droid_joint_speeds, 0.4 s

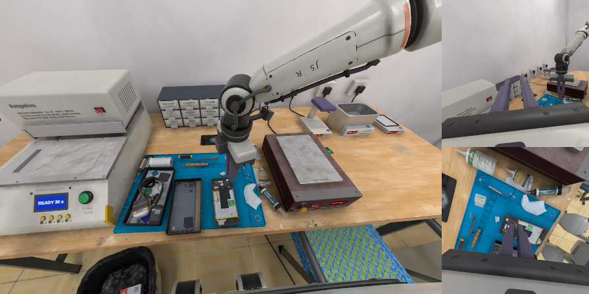R joints 127 13 -129 106 -58 56 146, 407 -62 93, 1 0 -100, -97 -25 -1, 9. L joints 57 129 -71 126 29 47 -114, 377 345 355, 73 -68 1, -68 -73 0, 24. Torso joints 260. Base. Head -5 46. Camera 150 -7 480, 70 -6 -72, -9 -100 0

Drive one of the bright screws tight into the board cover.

[0.01, 0.02, 0.01, 0.00, 0.00, 0.01, -0.04, 1.00, 0.00, 0.00, 0.00, 0.00, 0.00, 0.00, 0.00, 0.81, 0.000, 0.000, 0.000, 0.000, 0.00, 0.00]
